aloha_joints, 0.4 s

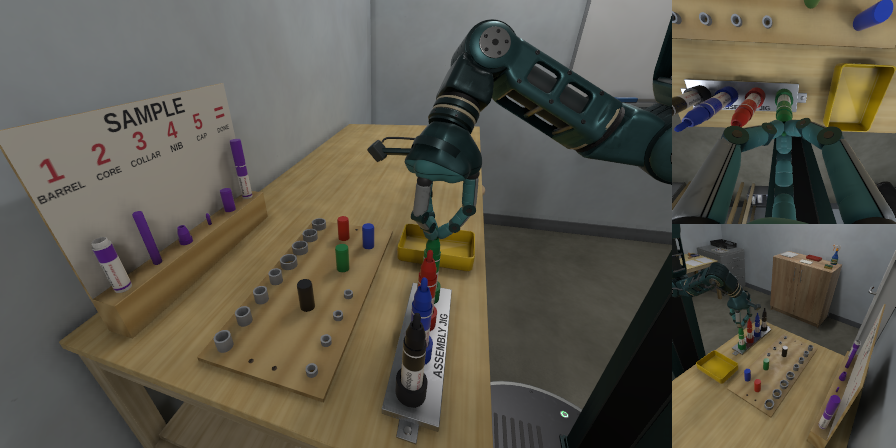R joints -4 -12 133 34 -97 132, 316 76 144, 0 0 -100, -45 -89 0, 1, tips 0 -9 152, 8 4 152, -8 5 152. Torso joints 805. Base. Camera 289 520 406, 35 -79 -50, -93 -36 -6
[-0.062, -0.212, 2.326, 0.593, -1.689, 2.302, 0.01, 0.000, -0.009, 0.152, 0.008, 0.004, 0.152, -0.008, 0.005, 0.152, 0.805, 0.000, 0.000, 0.000]

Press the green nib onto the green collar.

[-0.064, -0.221, 2.294, 0.589, -1.657, 2.280, 0.08, 0.000, 0.009, 0.141, -0.015, -0.009, 0.134, 0.015, -0.009, 0.135, 0.805, 0.000, 0.000, 0.000]
